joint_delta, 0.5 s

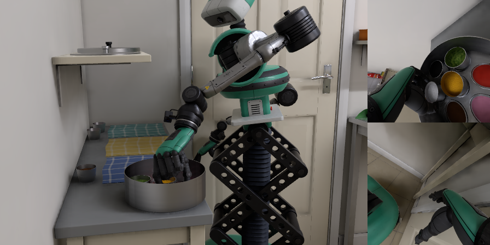R joints -47 12 5 122 17 -41 -11, 193 -256 604, -16 -4 -99, 97 17 -17, 96, tips 15 -12 123, 21 106 124, 4 106 125, -13 107 122, -28 104 102. L joints 69 133 -96 120 46 -43 61, 188 663 871, -21 18 -96, -65 -76 0, 39, tips 15 -10 124, 15 -84 125, 6 -44 72, -10 -40 64, -21 -39 57. Torso joints 237. Base. Camera 28 1522 1211, 15 -97 -21, -99 -15 -2

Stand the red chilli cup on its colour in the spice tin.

Rt500500500 L467553594522614481420499t500501500i500500500m500500501r500500502l500500503 B500500500
